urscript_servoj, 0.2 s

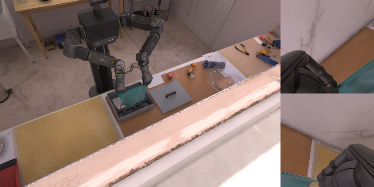R joints 114 19 -121 91 75 -70 104, 603 -89 280, 1 3 -100, 89 -46 -1, 0, tips 12 37 105, 19 41 105, 5 36 105, -11 38 102, -24 40 92. L joints 107 29 -112 92 70 -59 72, 616 86 280, -1 -4 -100, -100 2 1, 0, tips 14 -30 106, 19 -42 105, 2 -38 106, -11 -38 102, -24 -40 92. Torso joints 836. Base. Camera 1197 -383 1248, -45 34 -83, 52 85 7
servoj([1.9922, 0.3369, -2.1181, 1.5912, 1.3015, -1.2300, 1.8074]) # right
rq_move(255) # right
set_thumb([0.012, 0.037, 0.105]) # right
set_index([0.019, 0.041, 0.105]) # right
set_middle([0.005, 0.036, 0.105]) # right
set_ring([-0.011, 0.038, 0.102]) # right
set_little([-0.024, 0.040, 0.092]) # right
servoj([1.8644, 0.5034, -1.9464, 1.6036, 1.2137, -1.0239, 1.2581]) # left
rq_move(255) # left
set_thumb([0.014, -0.030, 0.106]) # left
set_index([0.019, -0.042, 0.105]) # left
set_middle([0.002, -0.038, 0.106]) # left
set_ring([-0.011, -0.038, 0.102]) # left
set_little([-0.024, -0.040, 0.092]) # left
set_torso([0.836])
set_base([0.000, 0.000, 0.0000])

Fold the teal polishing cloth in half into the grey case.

servoj([1.9898, 0.3361, -2.1193, 1.5936, 1.2982, -1.2296, 1.8126]) # right
set_thumb([0.014, 0.055, 0.098]) # right
set_index([0.016, 0.031, 0.101]) # right
set_middle([0.004, 0.033, 0.103]) # right
set_ring([-0.011, 0.039, 0.102]) # right
servoj([1.8611, 0.5029, -1.9476, 1.6018, 1.2105, -1.0211, 1.2587]) # left
set_thumb([0.015, -0.051, 0.098]) # left
set_index([0.016, -0.030, 0.101]) # left
set_middle([0.004, -0.034, 0.102]) # left
set_little([-0.023, -0.041, 0.092]) # left
set_base([0.000, 0.000, -0.0001])
